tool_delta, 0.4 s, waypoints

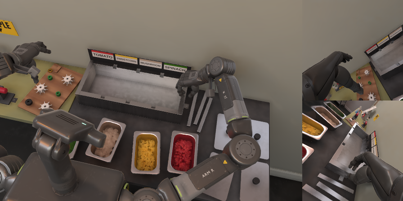R 152 956 656, 2 100 2, -96 1 29, 14, tips 15 33 125, 24 62 126, 6 62 125, -10 41 64, -22 40 57. L -383 765 646, 6 97 25, -22 26 -94, 96, tips 15 12 123, 21 -106 124, 4 -106 125, -13 -107 122, -28 -104 102. Base. Camera 1077, 0 84 55, 100 -1 0

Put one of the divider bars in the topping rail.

R505400576499503512509t500495500i499504500m500504500r500500502l501498503 L501500500500500500500 B500500500
